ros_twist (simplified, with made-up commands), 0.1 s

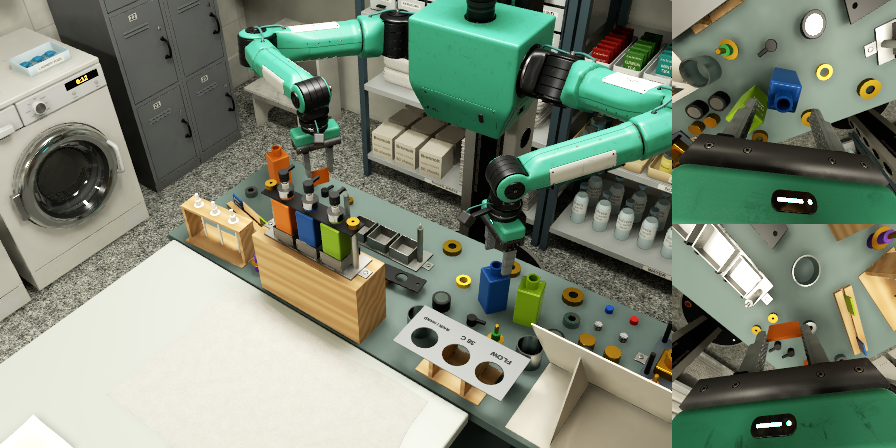R 561 -136 186, 0 1 -100, 86 -52 0, 45. L 551 357 152, 0 0 -100, -59 -81 0, 72. Base. Camera 1535 810 1162, -56 -52 -65, -64 77 -7

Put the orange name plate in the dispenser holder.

right_twist: {linear: {x: -0.065, y: 0.120, z: 0.014}, angular: {x: -0.04, y: 0.03, z: -1.47}}
right_gripper: {position: 0.040}
left_twist: {linear: {x: 0.000, y: 0.000, z: 0.000}, angular: {x: 0.00, y: 0.00, z: 0.00}}
left_gripper: {position: 0.072}
cmd_vel: {linear: {x: 0.000, y: 0.000}, angular: {z: 0.00}}
